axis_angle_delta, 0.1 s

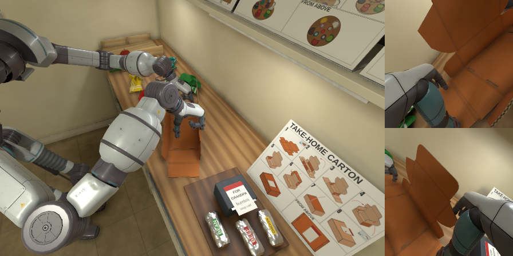R 786 -93 1047, -2 -2 -100, 92 38 -2, 63, tips 21 1 153, 22 113 155, 8 55 93. L 767 294 883, 1 0 -100, -97 24 -1, 56, tips 21 -6 153, 21 -110 155, 9 -54 93. Base. Camera 748 -696 1659, 5 71 -70, 100 -6 2

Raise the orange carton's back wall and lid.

right position: -4.4 -0.7 -0.9; rotation: 0.01 0.16 0.99 9.6; gripper: 6.9; thumb: 0.0 -0.6 0.0; index: -0.1 0.7 0.0; middle: 0.0 0.0 0.0
left position: 0.0 0.0 -2.3; rotation: 0.16 -0.29 0.94 1.1; gripper: 5.7; thumb: 1.0 -0.1 0.1; index: -0.2 -0.3 0.0; middle: -0.1 0.0 0.0
base: 0.0 0.0 0.0
